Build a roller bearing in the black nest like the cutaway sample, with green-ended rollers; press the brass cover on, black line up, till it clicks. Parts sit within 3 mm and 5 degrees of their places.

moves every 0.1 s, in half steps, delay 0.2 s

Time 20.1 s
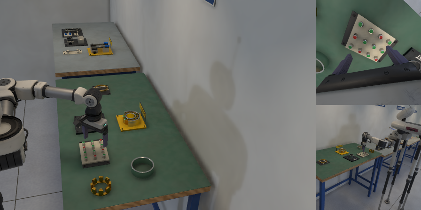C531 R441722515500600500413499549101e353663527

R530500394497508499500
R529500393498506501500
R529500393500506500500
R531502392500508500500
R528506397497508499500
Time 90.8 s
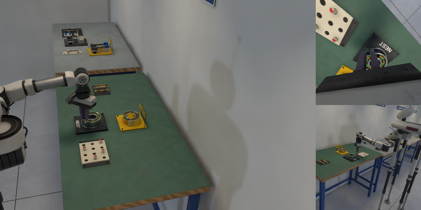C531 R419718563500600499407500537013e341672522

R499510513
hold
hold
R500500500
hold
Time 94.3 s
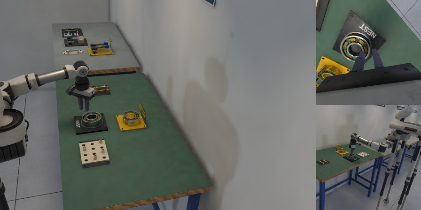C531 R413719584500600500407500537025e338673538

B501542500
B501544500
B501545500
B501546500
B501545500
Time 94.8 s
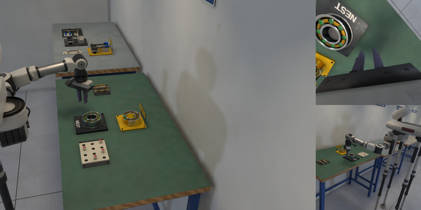C531 R407719605500600500407500537025e331673558

B501544500
B501542500
B500541499
B500538499
B501534500
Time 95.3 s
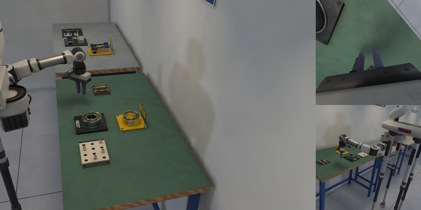C531 R401719627500600500407500537025e325673580

B501530501
B501526500
B500522500
B500517500
B500511500
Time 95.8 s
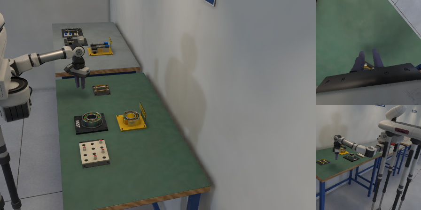C531 R396719641500600500407500537025e320673594

B500505500
hold
hold
R518504518500500500540
R540512538500500500540
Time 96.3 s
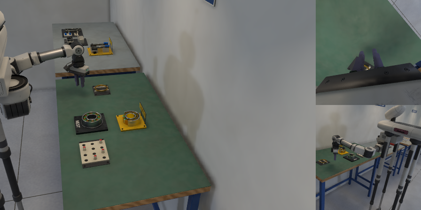C531 R395719644500600500407500537025e319673597

R563518556500500500540
R573522567500500500540
R580524573502500499540
R578526572503500501540
R563526558503500501533
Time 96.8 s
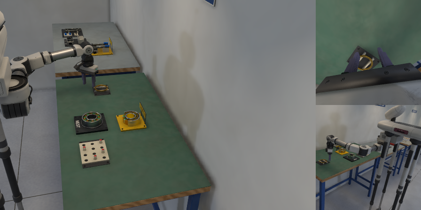C531 R410724658500600499407501537065e339673604

R546526542
R523520525
R508512510
R501504502
hold
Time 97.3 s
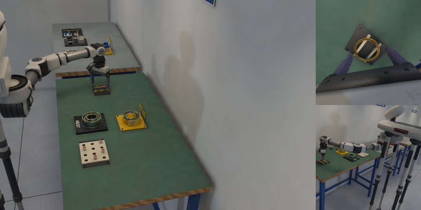C531 R421729667500600500407500537098e354675606

hold
R500500500
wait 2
R506510498
R510518498
R508518499
R502512499
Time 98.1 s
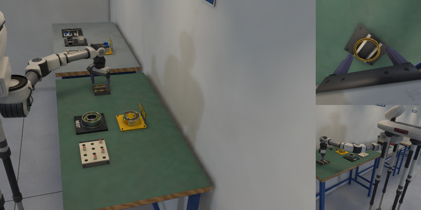C531 R421731667500600500407500537098e355676606

R500508500
R500508500500500500477
R500506500
hold
hold
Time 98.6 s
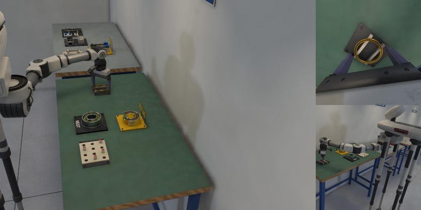C531 R422733667500600500407500537088e355677606

hold
hold
R500500500500500500493
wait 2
R500476500
R500450496
R502436473
R501442445
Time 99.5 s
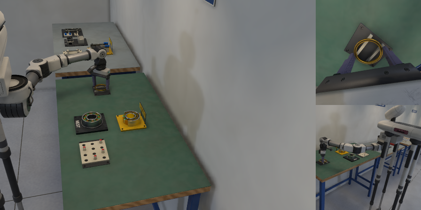C531 R422729667500600500407500537082e355674607

R501462419
R502484402
R504498390e449510491
R503500388497500499500e453514491
R504500390e459512491
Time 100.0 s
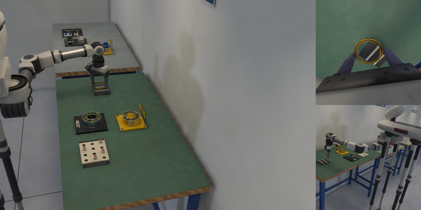C531 R422721646500600501407499537082e343671605

R504498390e471504493
R503504388e478510494
R506500389
R506498389
R503500388
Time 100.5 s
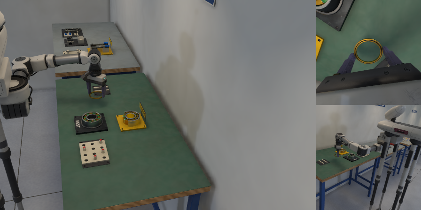C531 R423721618500600501407500537082e335673603

R503500388
R503500388
R504502390
R505502394
R504508412
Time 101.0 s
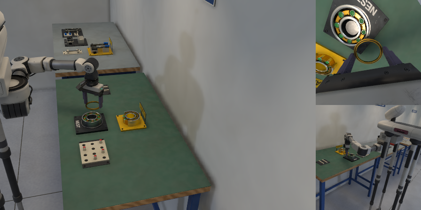C531 R423721590500600501407500537082e335673603

R502512436
R501512467
R502508488
hold
R500502500
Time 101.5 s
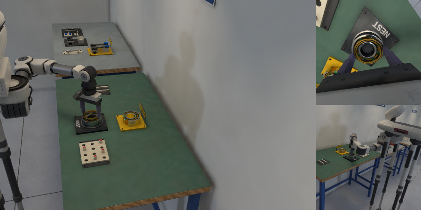C531 R424723576500600500407500537082e339673604

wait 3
R503502501
R503504501
R503506501
hold
R500504500
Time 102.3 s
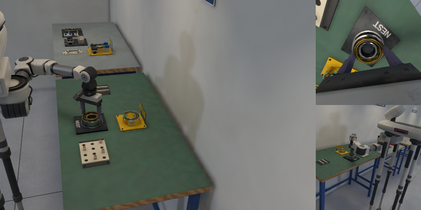C531 R424724576500600500407500537082e339674604

R500506500500500500510
R500506500500500500507
hold
hold
R500500500
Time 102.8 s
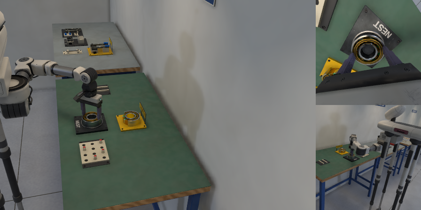C531 R424725576500600500407500537082e339674604

hold
hold
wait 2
R500498500
R500494500500500500475
R500494500
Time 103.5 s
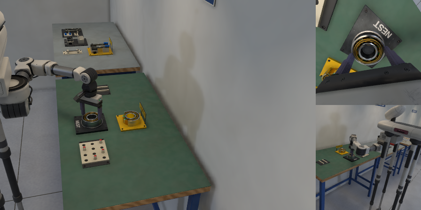C531 R424725576500600500407500537089e339674604

R500496500
hold
hold
hold
hold
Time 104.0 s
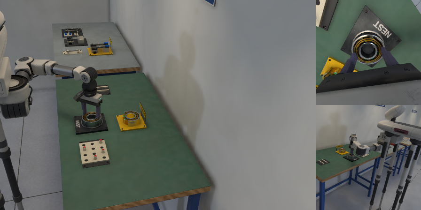C531 R424724576500600500407500537064e339674604

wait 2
R502502499
R502506499
R502510499
R500512500
R500512500
R500516500
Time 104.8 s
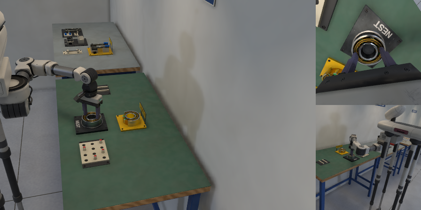C531 R425726576500600500407500537064e340674604

R500520500
R500524500
R500528500
R500532500
R500534500
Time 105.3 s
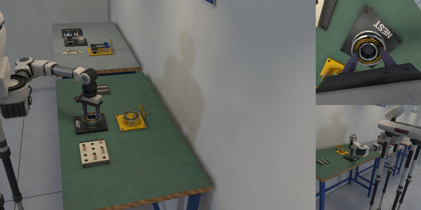C531 R425726576500600500407500537064e340675604

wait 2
R500508500e496512500
R500480500500500500540
R500452500500500500540
R500428500500500500540
R500418500499500498540e501448497
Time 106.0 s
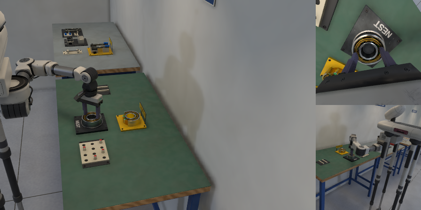C531 R425722576499600500407500537064e340673604

R500418500500500500535e497422493
R500432500e494428492
R500452500
R500478500
hold
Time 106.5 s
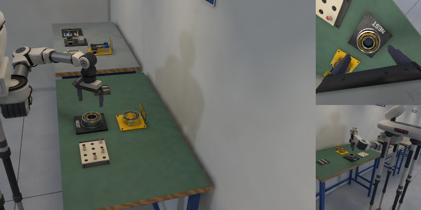C531 R425704576500600500407500537110e340659603

R500500500
hold
hold
hold
hold
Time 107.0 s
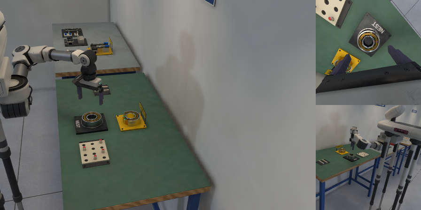C531 R425703576500600500407500537110e340658603

hold
hold
hold
hold
hold
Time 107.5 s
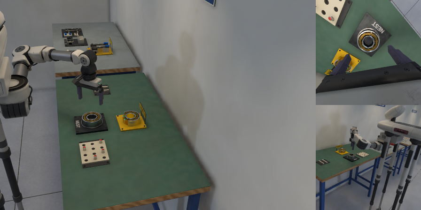C531 R425703576500600500407500537110e340658603

done
